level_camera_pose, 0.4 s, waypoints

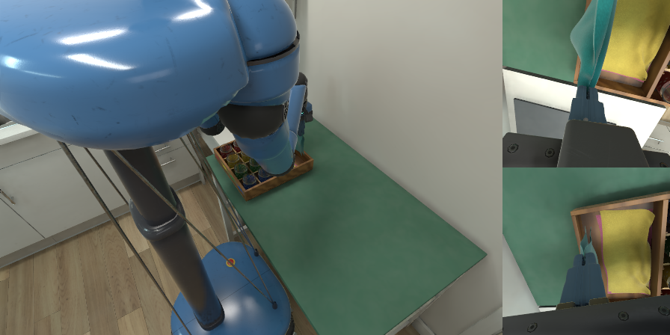R 144 722 894, 12 99 6, -86 14 -49, 2. L 48 720 1066, 12 99 7, -86 14 -49, 2. Base. Camera 920, -5 71 70, 100 7 0
R536680473512599506414514451002 L512680517512599507414514451002 B500500500

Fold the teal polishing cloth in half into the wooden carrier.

R532682471512599506414514452000 L508682514512599507414514451002
